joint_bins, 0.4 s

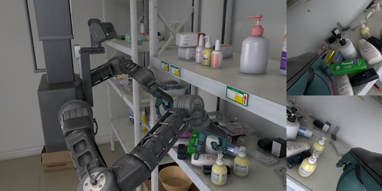R joints 3 76 20 118 73 -83 23, 473 -443 184, 0 0 -100, 100 0 0, 72, tips 15 -12 123, 16 105 124, 6 44 74, -10 40 66. L joints 107 26 -92 114 71 -77 77, 469 -38 182, -1 -3 -100, -96 27 0, 21, tips 16 -22 124, 16 -71 124, 6 -44 74, -10 -40 65. Torso joints 413. Base. Camera 12 -1112 637, 29 91 -29, 95 -31 -2

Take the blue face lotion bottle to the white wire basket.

128 128 128 128 128 128 128 191 128 128 128 128 128 128 128 128 128 128 128 128 103 113 111 100 100 167 107 87 128 128 128 128 128 128 128 128 128 128 128 128 128 128 128 128
